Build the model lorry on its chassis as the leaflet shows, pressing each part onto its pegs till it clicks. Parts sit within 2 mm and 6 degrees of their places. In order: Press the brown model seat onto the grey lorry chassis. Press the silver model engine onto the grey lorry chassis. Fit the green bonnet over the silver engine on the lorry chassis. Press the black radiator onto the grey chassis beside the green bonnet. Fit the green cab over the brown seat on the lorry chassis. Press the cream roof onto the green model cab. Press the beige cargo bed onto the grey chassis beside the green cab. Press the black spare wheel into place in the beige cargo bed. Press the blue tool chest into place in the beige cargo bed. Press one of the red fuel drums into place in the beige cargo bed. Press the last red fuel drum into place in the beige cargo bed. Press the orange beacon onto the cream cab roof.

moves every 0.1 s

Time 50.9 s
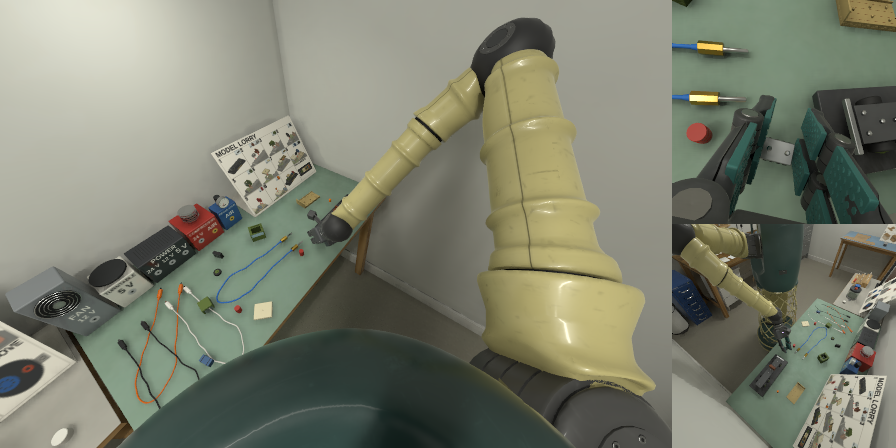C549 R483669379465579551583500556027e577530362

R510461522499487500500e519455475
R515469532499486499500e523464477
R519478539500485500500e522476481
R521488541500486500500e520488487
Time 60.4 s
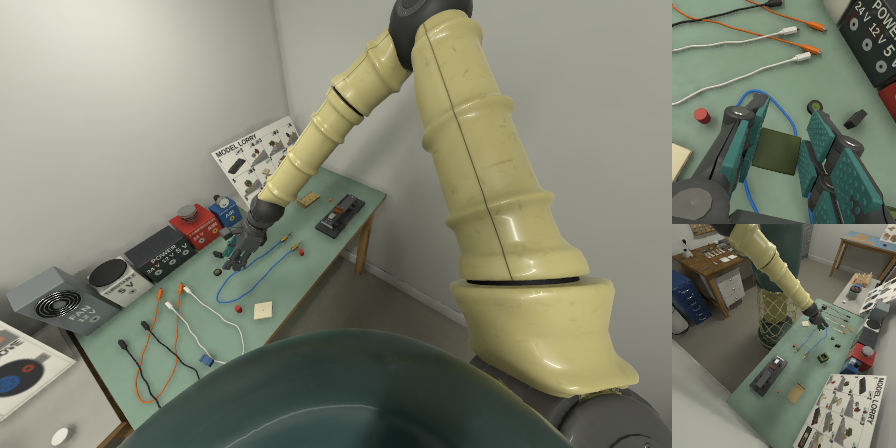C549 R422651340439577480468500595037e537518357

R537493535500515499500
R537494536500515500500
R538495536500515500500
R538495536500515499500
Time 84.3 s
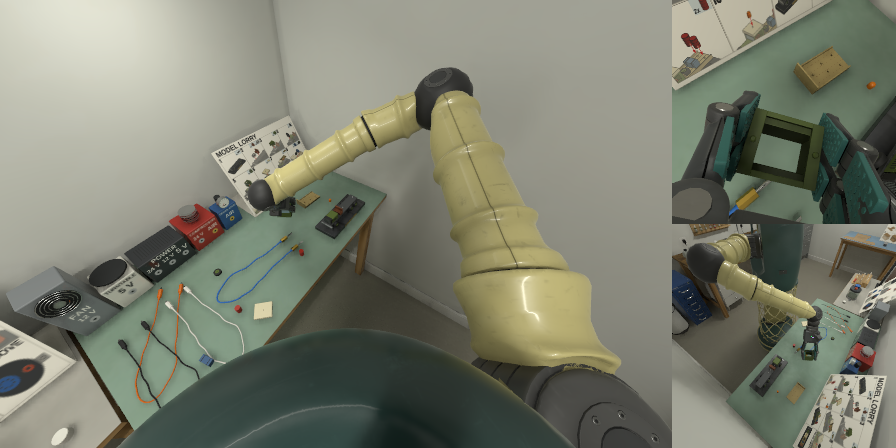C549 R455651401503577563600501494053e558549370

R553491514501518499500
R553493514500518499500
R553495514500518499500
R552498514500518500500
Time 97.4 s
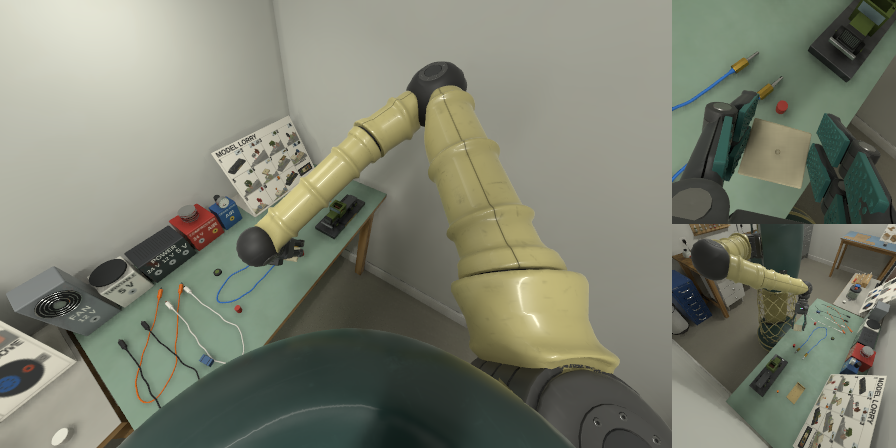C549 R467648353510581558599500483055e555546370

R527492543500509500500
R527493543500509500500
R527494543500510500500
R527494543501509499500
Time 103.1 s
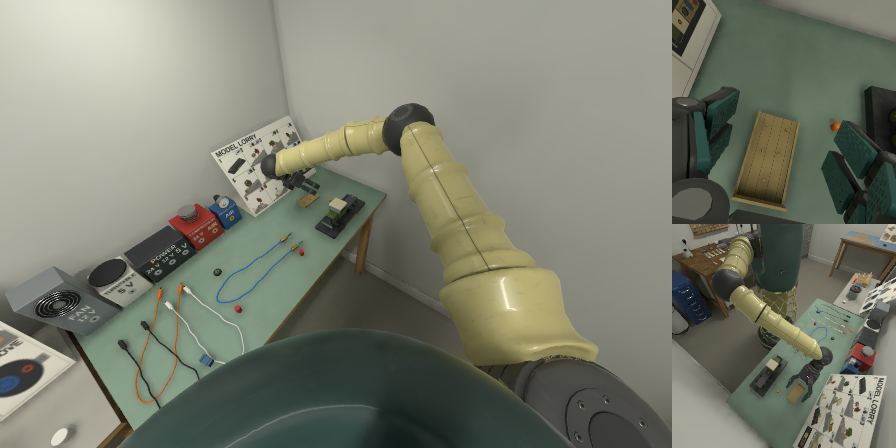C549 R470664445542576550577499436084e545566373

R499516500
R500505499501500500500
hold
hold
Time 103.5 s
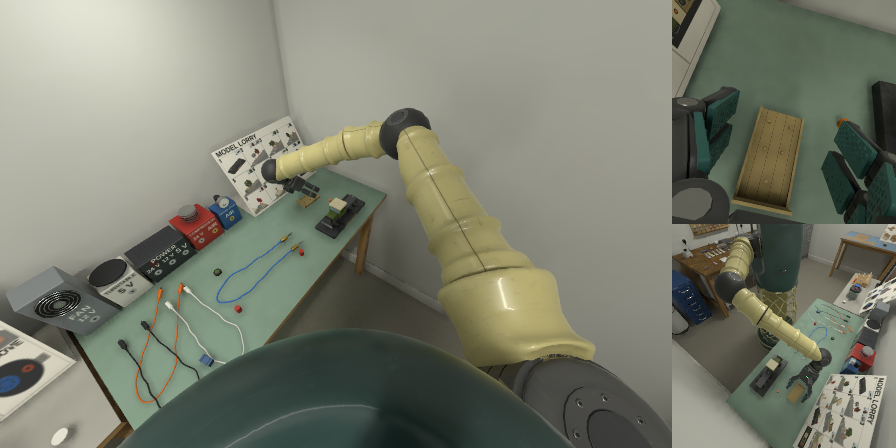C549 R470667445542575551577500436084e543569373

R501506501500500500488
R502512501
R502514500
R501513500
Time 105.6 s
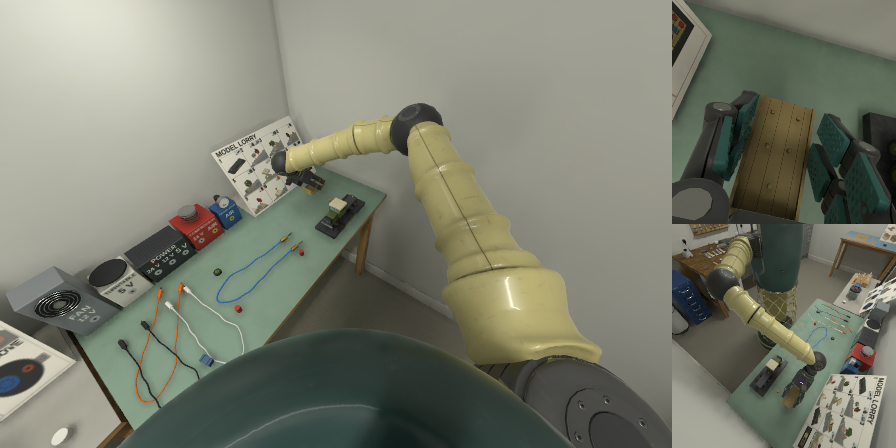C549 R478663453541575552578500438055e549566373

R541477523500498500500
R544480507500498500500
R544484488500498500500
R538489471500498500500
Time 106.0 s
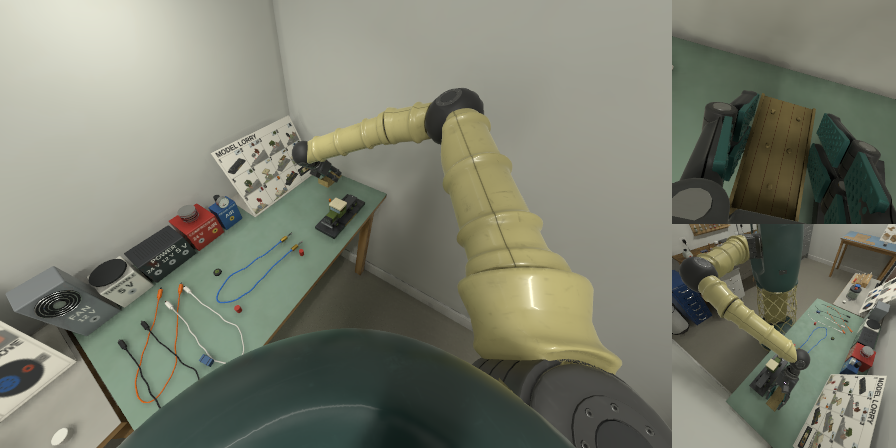C549 R499654454539575554581500441055e567558372

R533494460
R529502456499499500500e541491491
R527509460e536498492
R519519473499499499500
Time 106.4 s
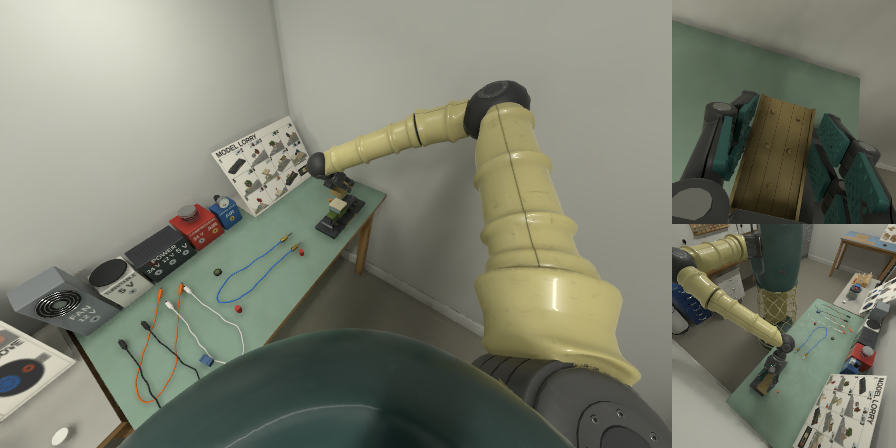C549 R511656437537575554582501443055e586554368

R509524487500499499500
R501517495
R499506498
hold
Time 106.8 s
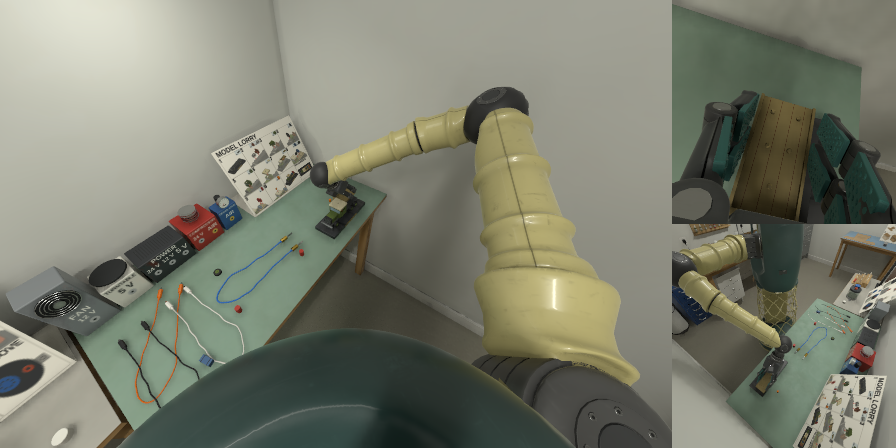C549 R512662435538575555582500443055e587557368

R500499499
hold
R498500500
R502499498
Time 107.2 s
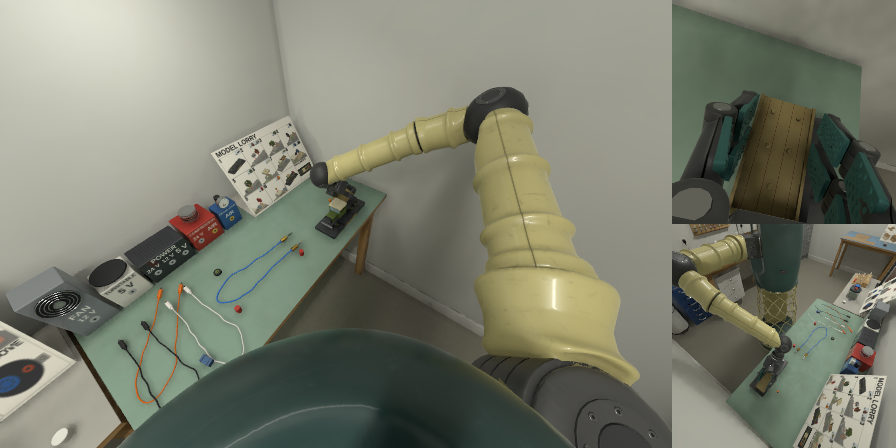C549 R512662435537575555582500443055e587557368

R508499494
R511500490
R508502488
R504503489
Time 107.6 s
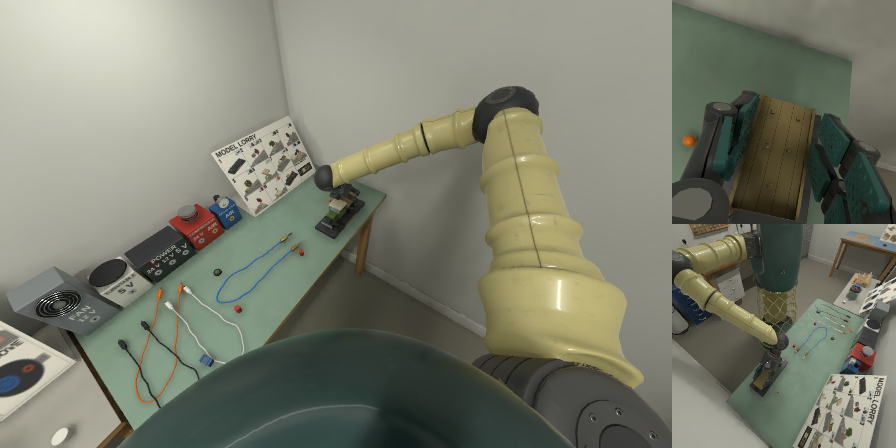C549 R516662431537575555583500444055e591556367

R500503493
R498502497
R500501498
hold
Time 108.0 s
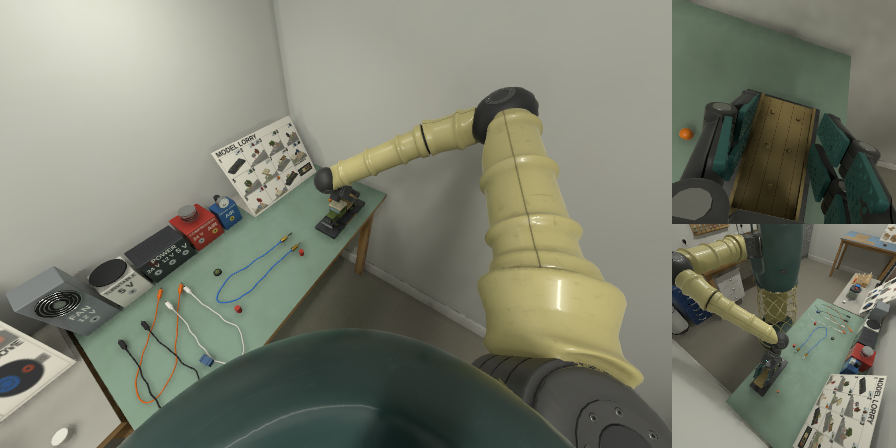C549 R516663429538575555582500443055e591556367

hold
R499500500
hold
R498499500
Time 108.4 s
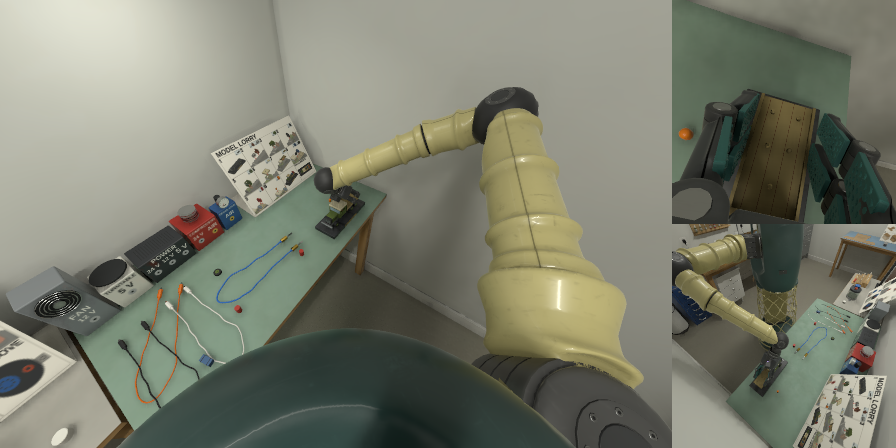C549 R516663430538575555582500443055e591556367

R497499500
hold
hold
hold
R500500499
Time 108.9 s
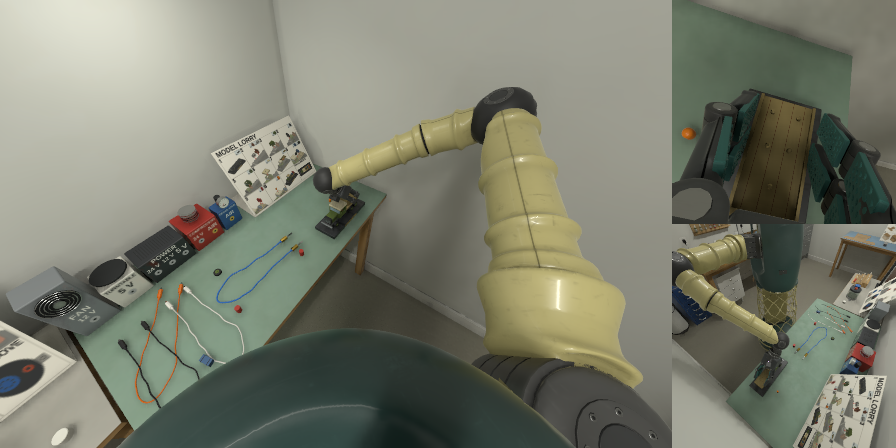C549 R515663430538575555582500443055e590556367

R500501499
R500501500
R500501500
R500502500
R500503500
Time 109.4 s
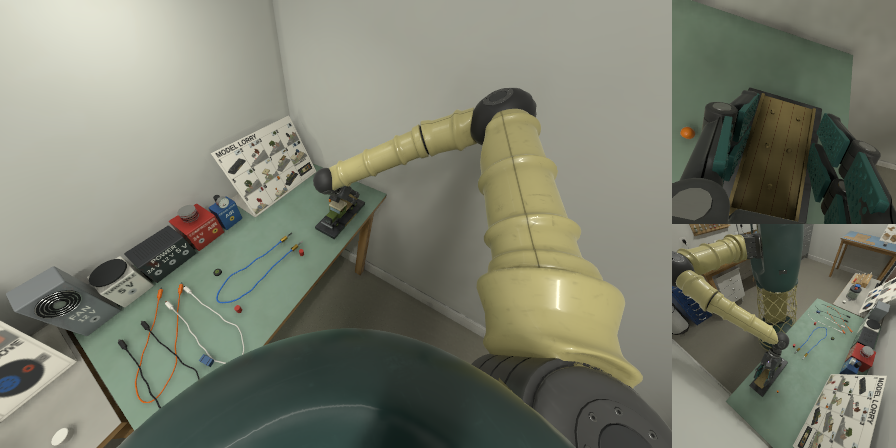C549 R515664430537575555582500443055e590557367

R500505500
R500507500
hold
hold
R499502500
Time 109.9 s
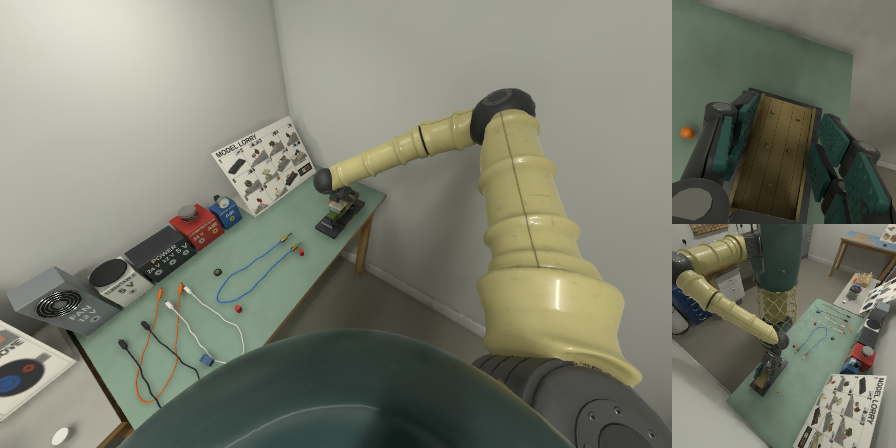C549 R515664430537575555582500443055e590557368

R499498500
R499497500
R501497500
hold
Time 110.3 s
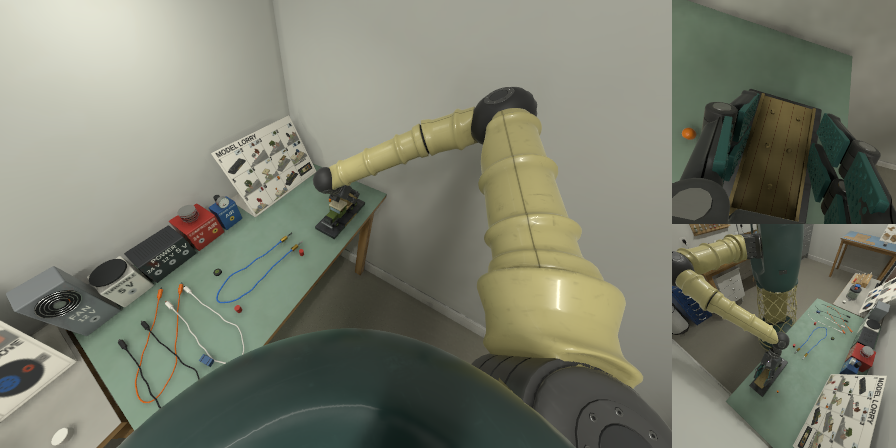C549 R515663430538575555582500443055e590556367

R501500499
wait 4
R500499500
hold
hold
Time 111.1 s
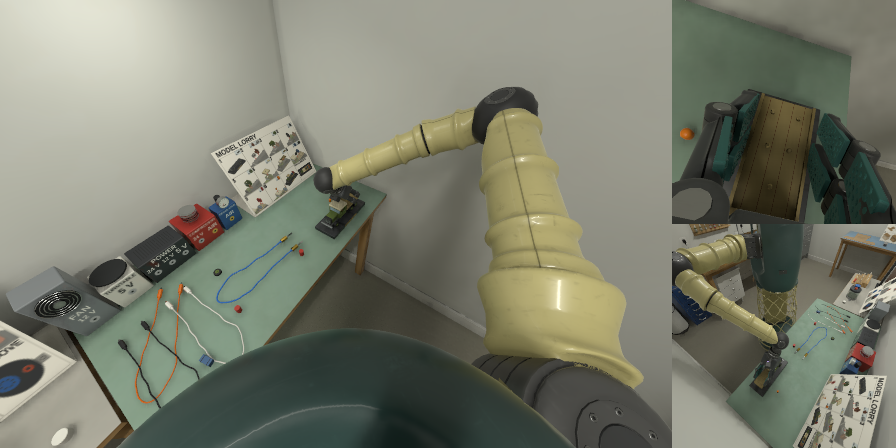C549 R516663430537575555582500443055e591556367

hold
R500501499
R499502499
R499503500
R499503500
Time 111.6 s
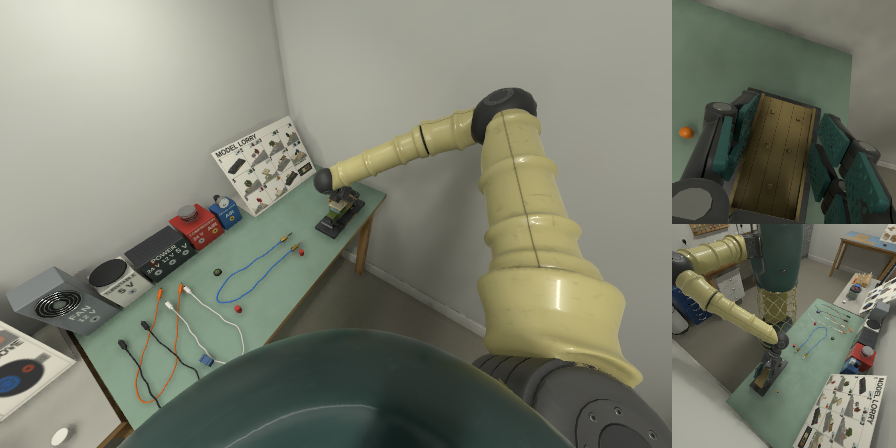C549 R516664429538575555582500443055e590557367

R499504500
R499505500
R499505500
hold
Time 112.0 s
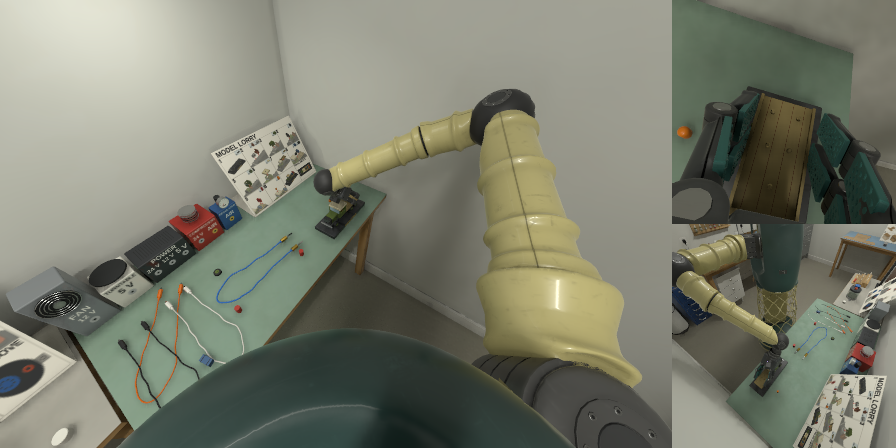C549 R516665430538575555582500443055e590557367

hold
R499501500500500500515
R499500500500500500511
hold
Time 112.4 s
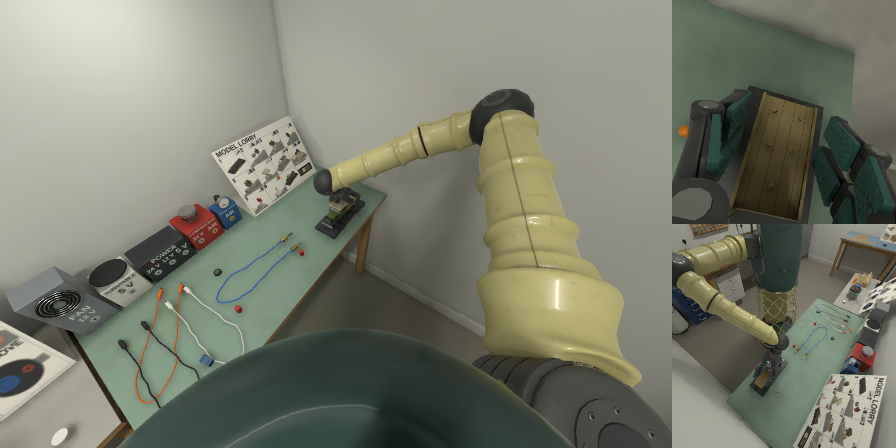C549 R515665429538575555582500443066e590557367

hold
R501499499
hold
R501500500
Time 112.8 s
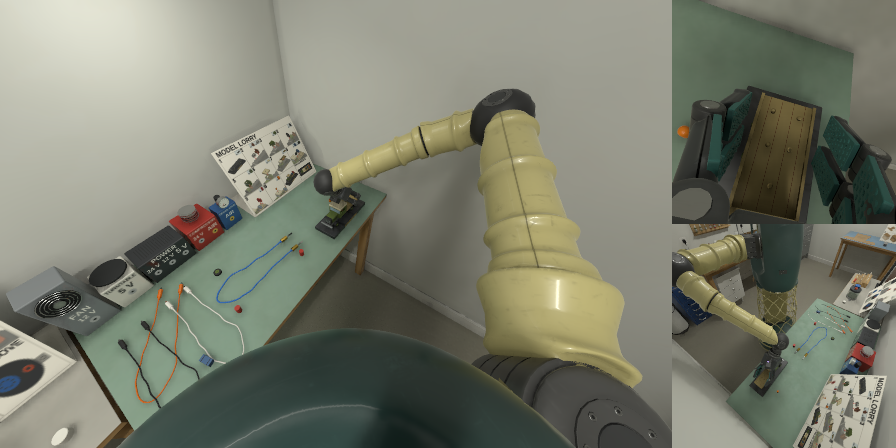C549 R516665429538575555582500443066e590557367

hold
hold
hold
R499483500499499500500
R496467498499498501489
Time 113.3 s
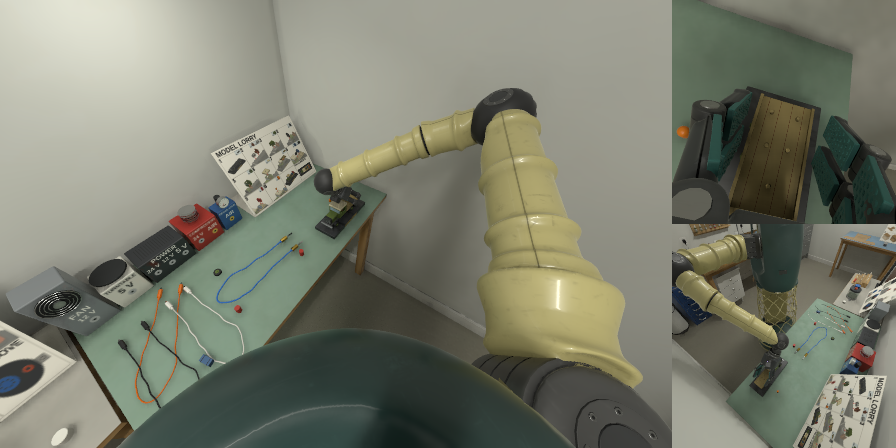C549 R516663429537575554583499444066e591556366

R486460491498495502500
R475463485497493501500
R466470480497492501500
R462479476496491502500
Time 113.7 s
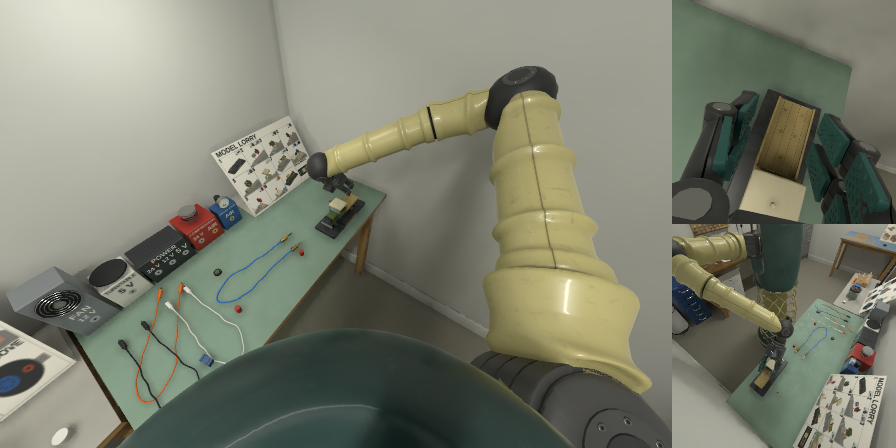C549 R506647424530578555588500452055e591546365

R460485474496491502500
R458488473496492502500
R457492473496491501500e478498505
R456494473496491501500
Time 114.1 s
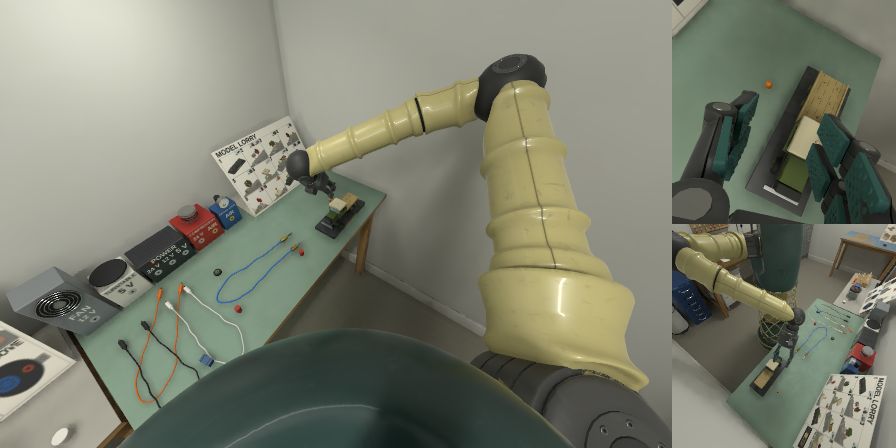C549 R488641412521581554594500465055e583543366

R457496473496491502500
R456496472496491502500
R456497472496491501500
R456498472496491501500
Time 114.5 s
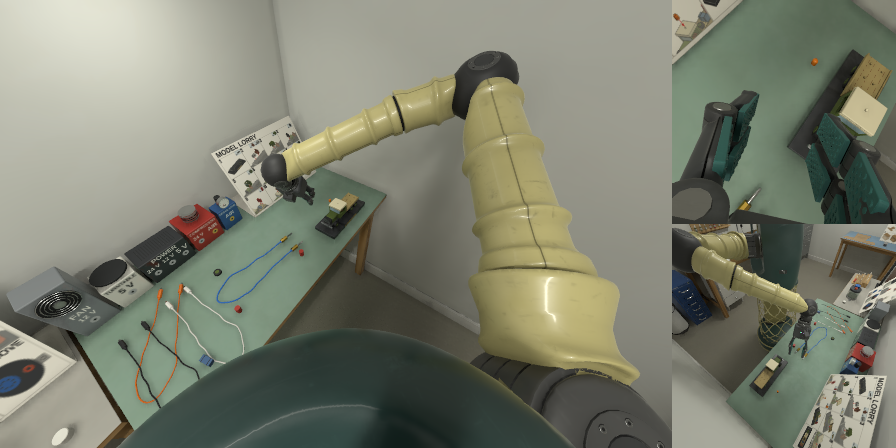C549 R469640399512585551598500478055e571542368

R457499473497492501500
R457500473496492501500
R456501472496491501500
R456502472496491501500
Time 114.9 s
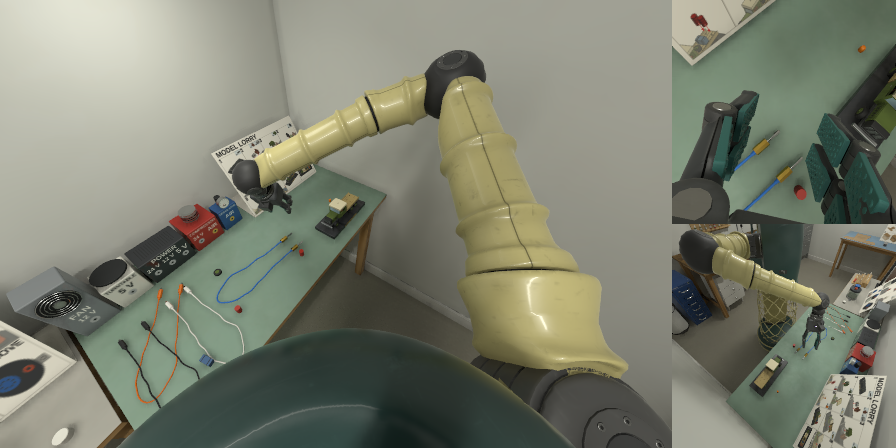C549 R450640387505588548600499490055e557542369

R456502472496491501500e467507501
R457503472496491500500e467510501
R457505472496491500500
R457506473496491500500
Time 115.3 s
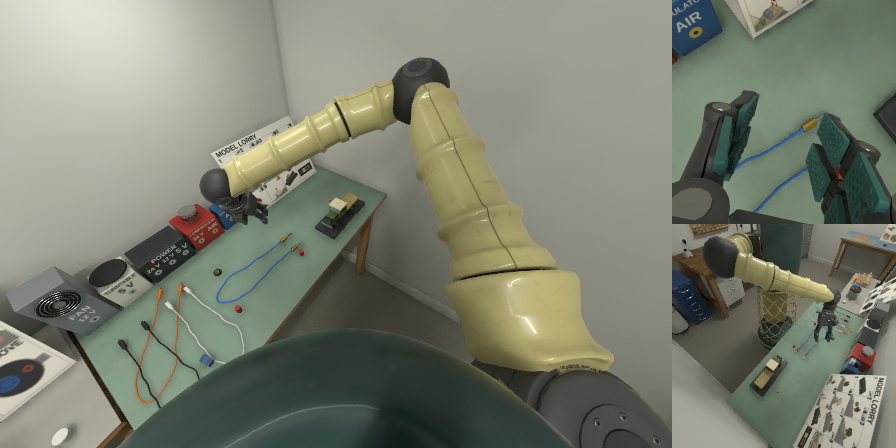C549 R431641375499590543600499504055e541545369

R457508473496491501500
R458511473496491501500
R459513473496491500500
R459516474497492500500
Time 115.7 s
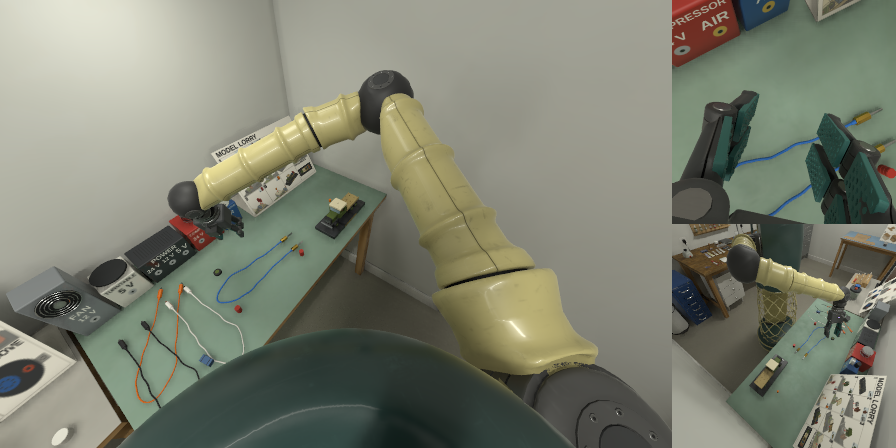C549 R412646363494593537598500517055e525550367

R461522475497492500500
R464527477496491500500
R471534481496491500500
R478538486497492499500
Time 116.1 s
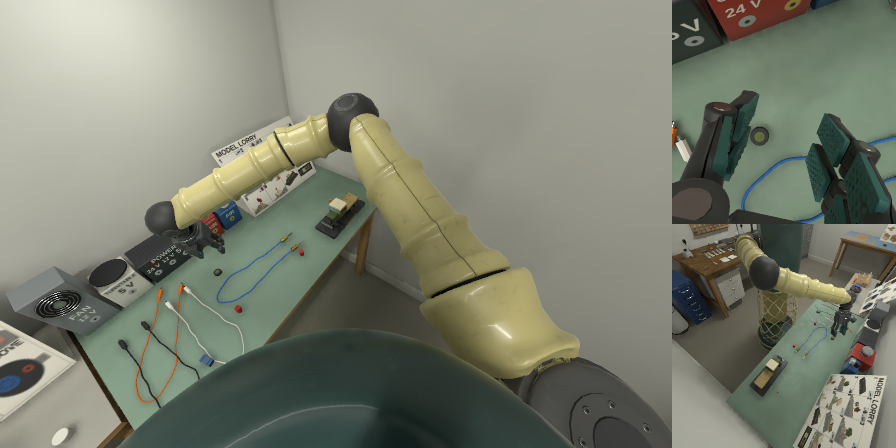C549 R396658353491595531595500530055e510560364

R487536492498494500500
R495529497498496500500
R500517500
R501505500500499501500
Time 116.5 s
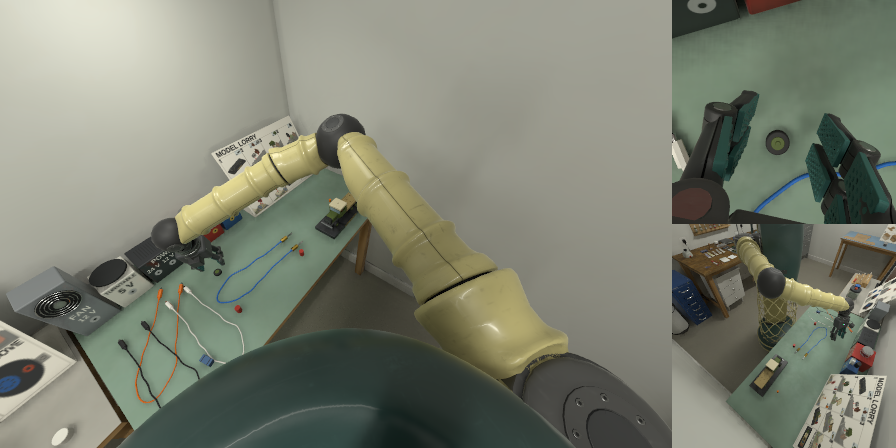C549 R393670351490596527593499536055e505568363

hold
hold
hold
hold
R501500500
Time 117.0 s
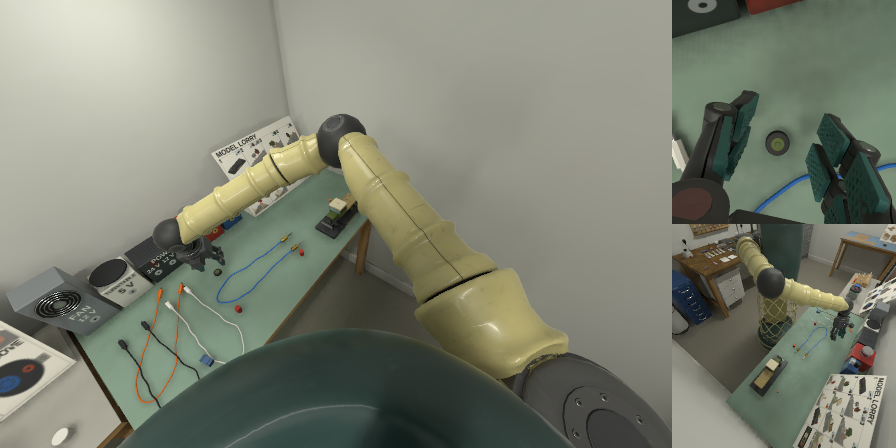C549 R393670351489596528593500536055e506568364

R501500501
hold
hold
hold
R500505499500500500488
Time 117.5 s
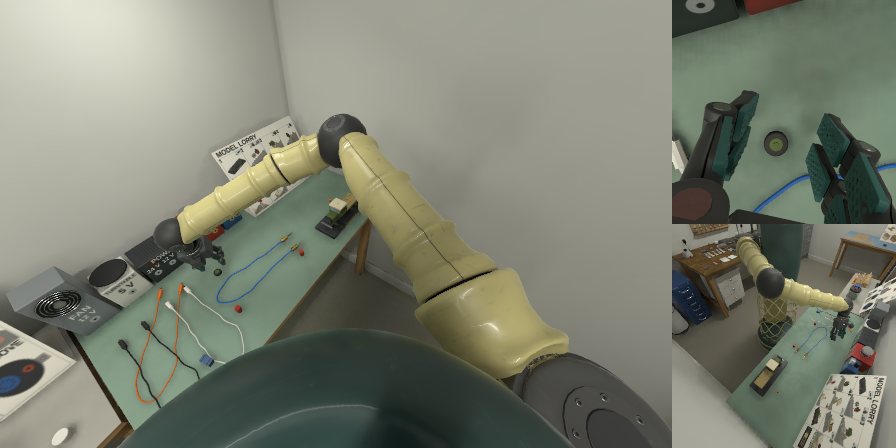C549 R393670352489596528593500536055e506568364

R501511499
R501514500
R500514500
R499511499
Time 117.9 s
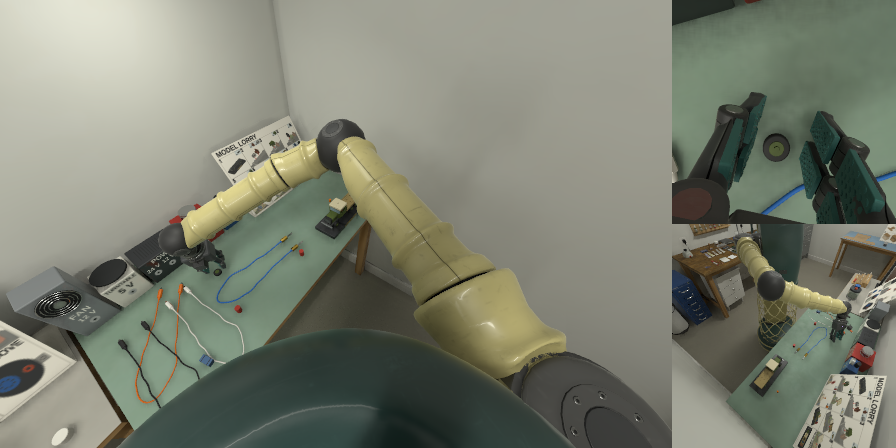C549 R393676351489596527593500536043e505572364

R499507499
hold
hold
R501499500500500500476
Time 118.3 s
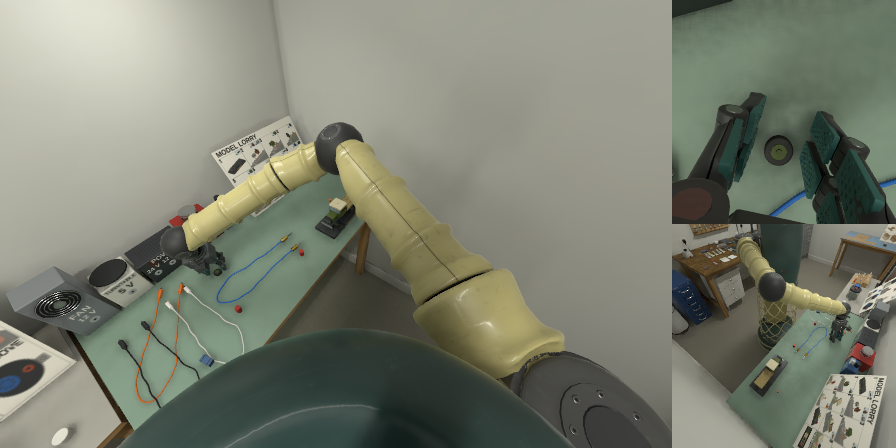C549 R393678351489596527593500536043e504573364

hold
R500500500
hold
hold
hold
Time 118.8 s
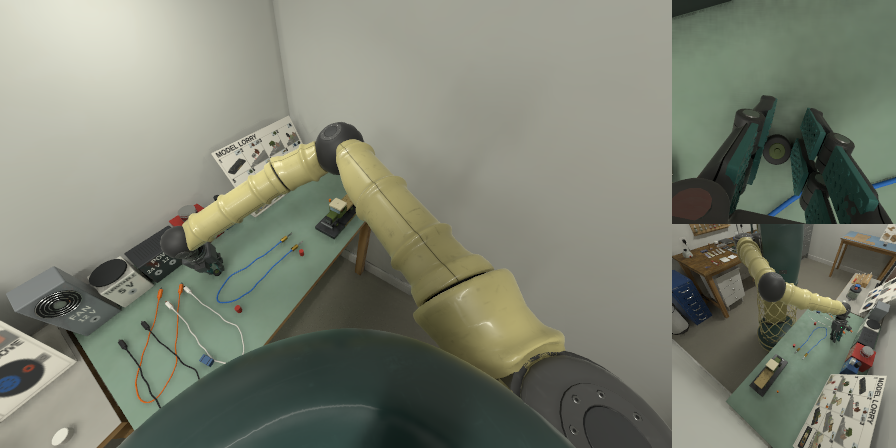C549 R393678351489596527593500536025e505573364

R500483501500502500492e503494501
R501465501500504500500
R505453503500506500500
R507450504500507499500
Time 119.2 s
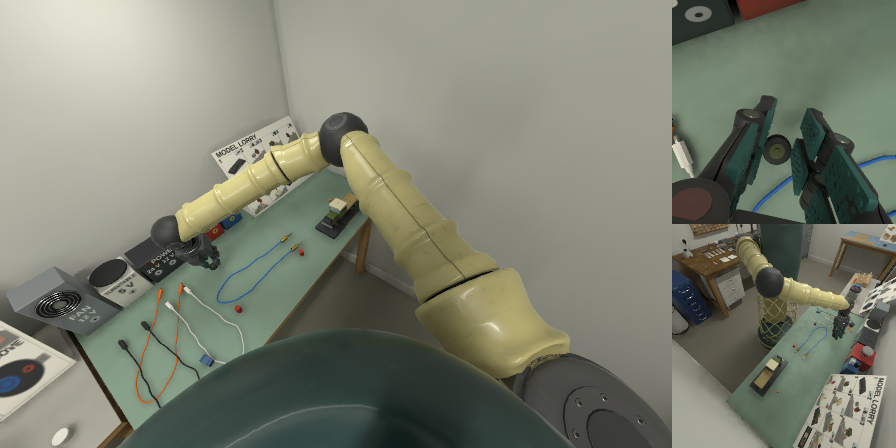C549 R394665352490595528595500531025e507566364

R511448507500508499500
R514449509500508499500
R519452511500507500500
R523455515500507500500
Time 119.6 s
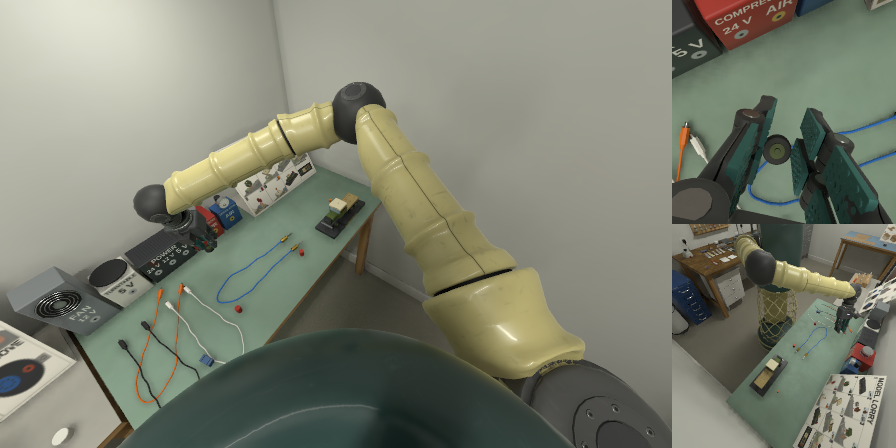C549 R400643356494595529598500520025e515552365

R528458518500508500500
R532463521500508499500
R535468523499508499500e537484504
R538472525499508499500e540487504
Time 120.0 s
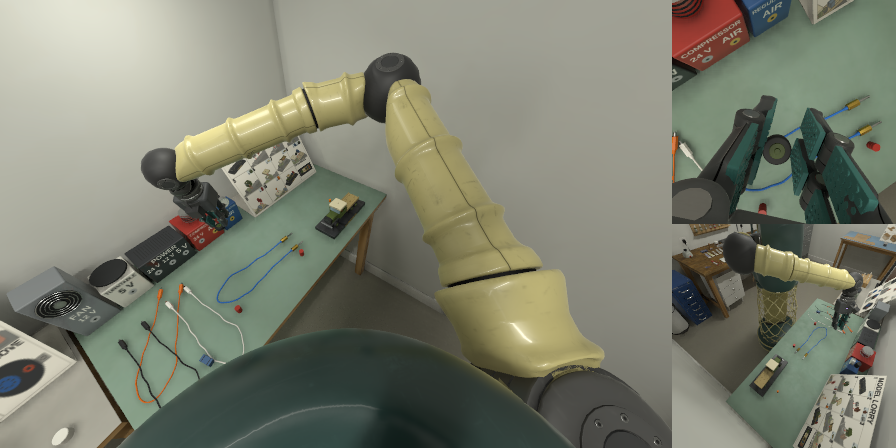C549 R414626364497595530600501509025e530542366

R541477527500508499500e541488503
R544482527500508499500
R545486528500508499500
R545489528500507500500
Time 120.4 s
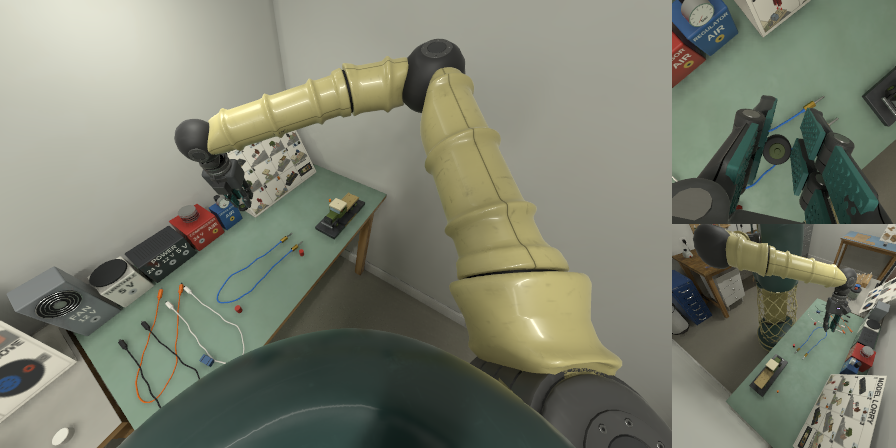C549 R432617376501596530600500497025e549537367

R544493528500507500500
R544495528500508499500e540501499
R545497528500508499500
R545500528500508499500
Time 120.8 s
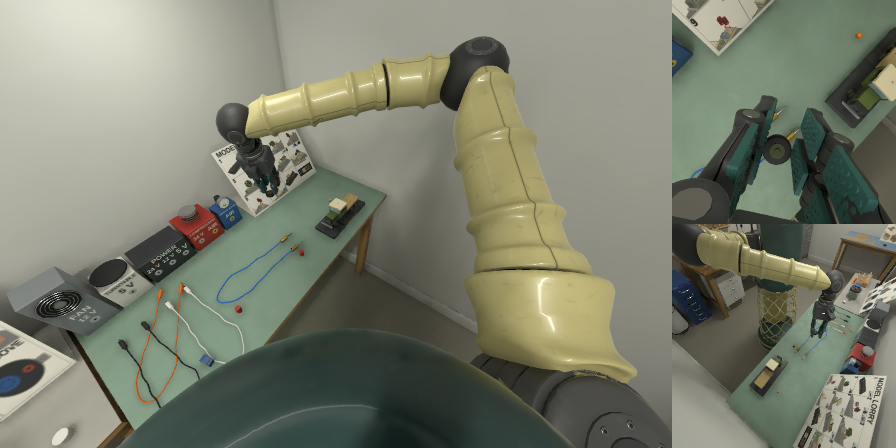C549 R452615388504596529599500486025e568537366

R546501528500508500500
R545502528500507500500
R544505528500507499500e535507495
R543508528500508499500e532510495
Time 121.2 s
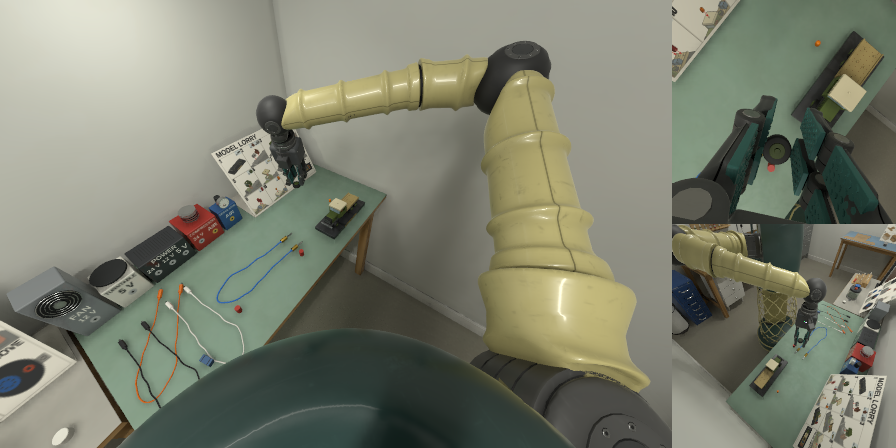C549 R472616401507596528597500474025e584539364

R544510527501508500500e532509494
R544512526501507500500e529510494
R543516526500507499500e528511494
R541521525500508499500e524513495
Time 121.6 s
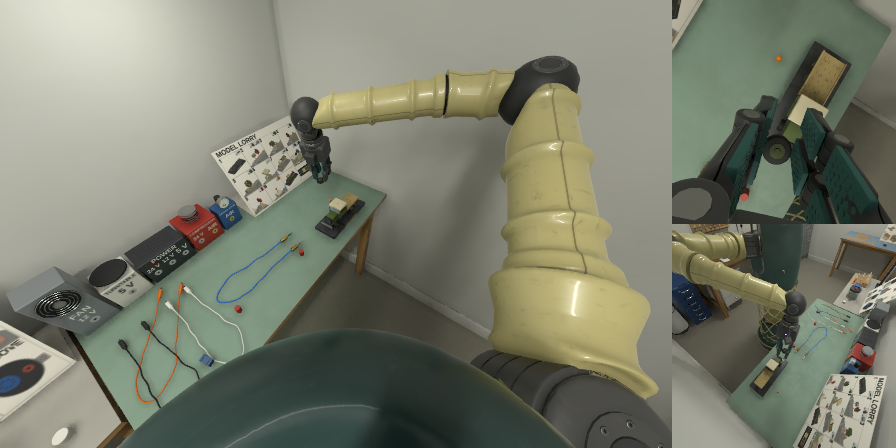C549 R492622413510596527593500464025e597544362

R538526524500508500500e521515496
R535531521500507500500e518516497
R531537518501507500500e514519499
R525543515501508499500e508522502
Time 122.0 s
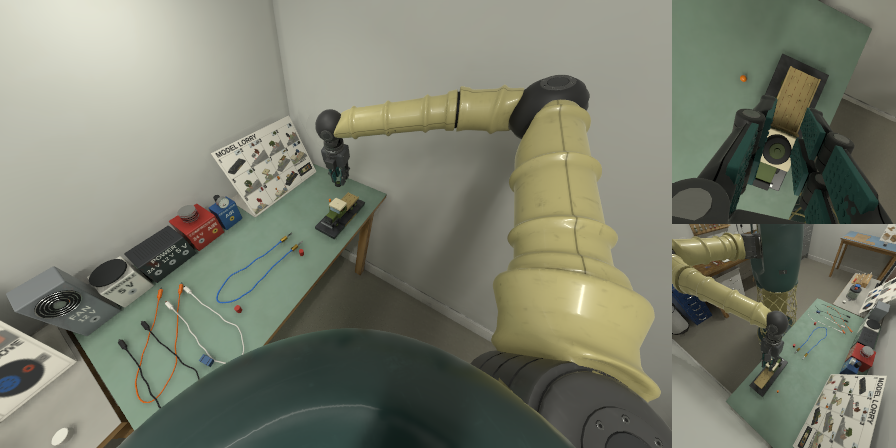C549 R506633422513596526589500454025e606551360

R517547510501508500500
R511548506501507500500
R506542502500505500500
R501531499
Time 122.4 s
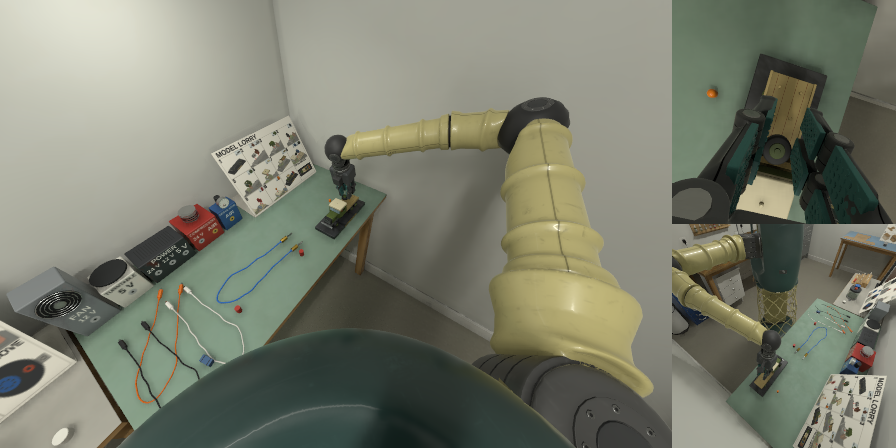C549 R513656426517596524583500444025e605561362

R499517499
R499504499501500500500
R499499499
hold
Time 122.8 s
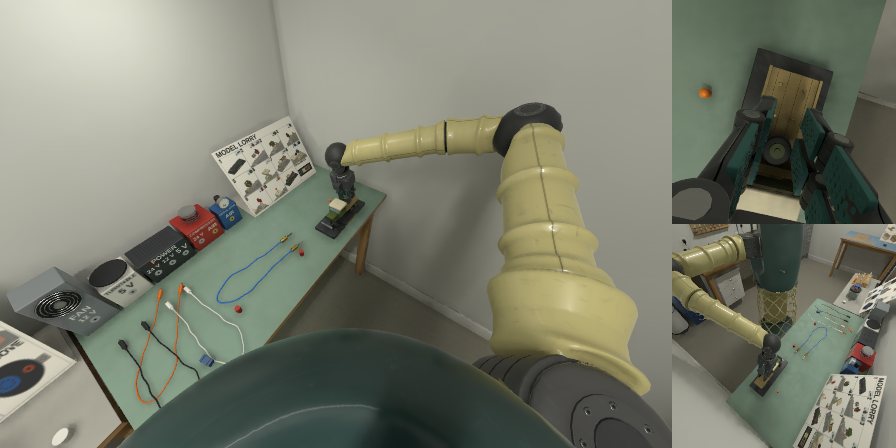C549 R513660426517595525583500444025e605562363

R499500500
R498502499
R498504498
R499505498
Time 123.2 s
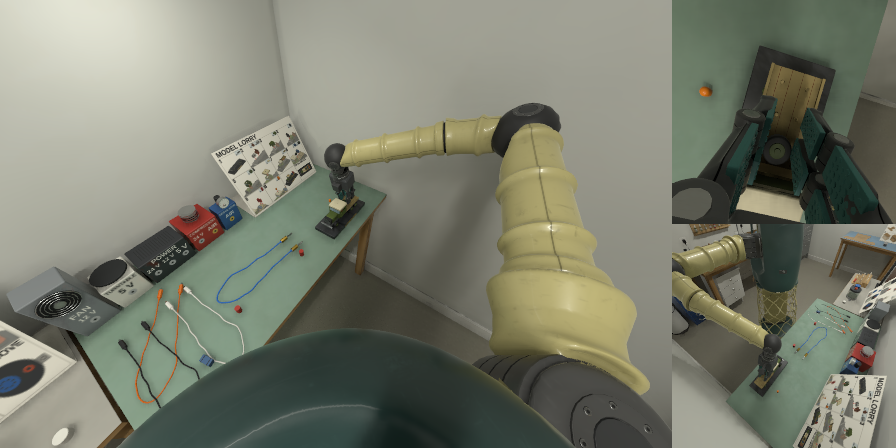C549 R513661426517595525583500444025e604563363

R500504499
R500503500
R499502500
R499504500
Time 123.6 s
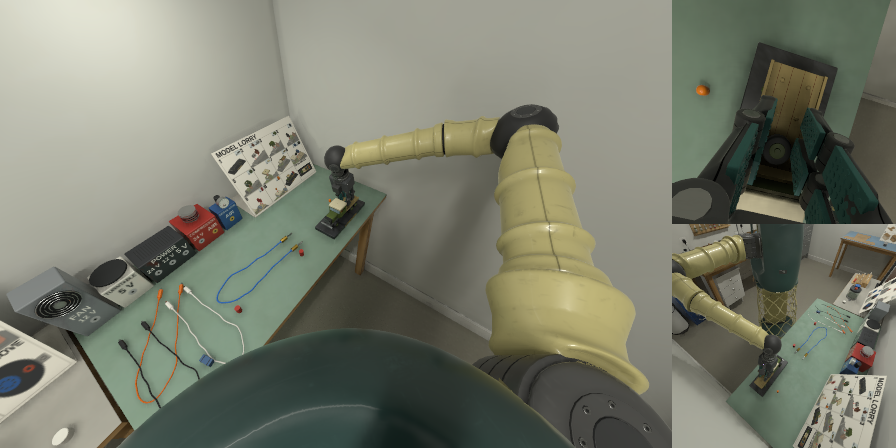C549 R513663426517596524583500444025e604564363

R499505500
R500504500
R499504500
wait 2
R499502500500500500514
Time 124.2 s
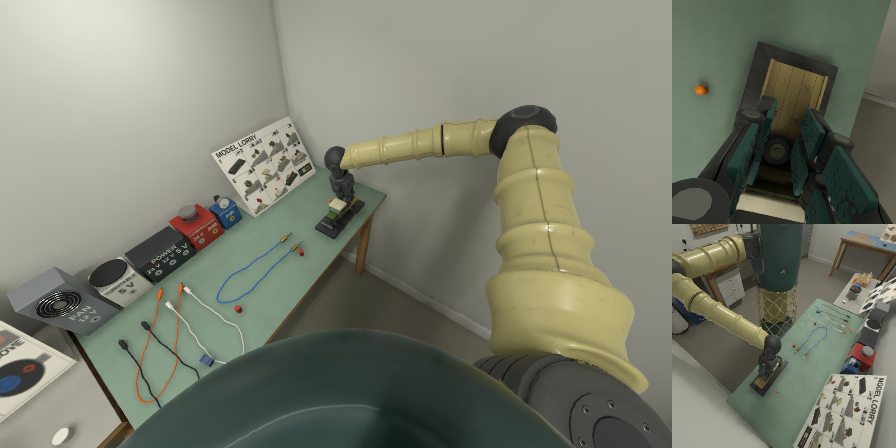C549 R513664426517596524583500444025e603564364

R499501500500500500512
hold
hold
R501499500
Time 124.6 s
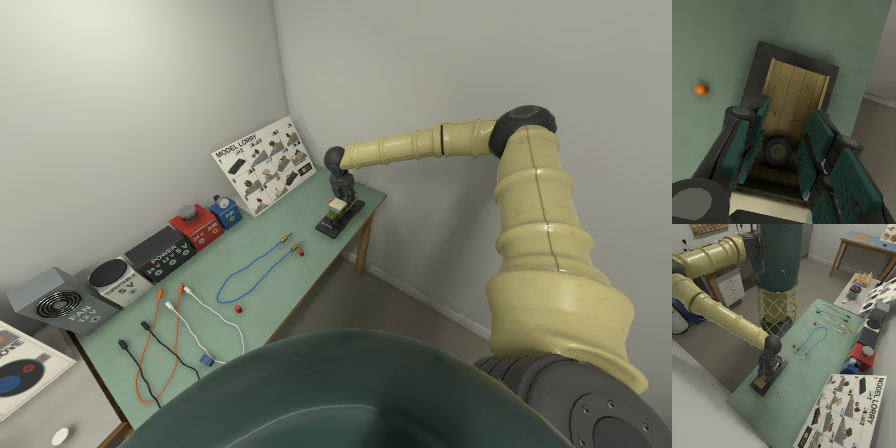C549 R513664426517596524583499444036e603564364

hold
hold
hold
R499483499501499500500
